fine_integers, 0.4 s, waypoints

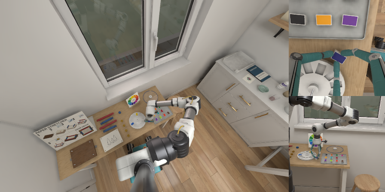R 331 -182 781, 0 1 -100, -94 33 0, 20, tips 0 -15 198, 15 8 199, -15 8 199. Base. Camera 37 -30 1995, 44 -15 -89, -33 -94 0
33057,-18196,78080,-18108,25643,82,2017,0,-1549,19830,1510,846,19897,-1469,784,19887,0,0,0

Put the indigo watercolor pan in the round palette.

33165,-8571,80236,-15126,27537,2,519,0,-443,19492,-154,-53,19319,167,-92,19311,0,-5,0
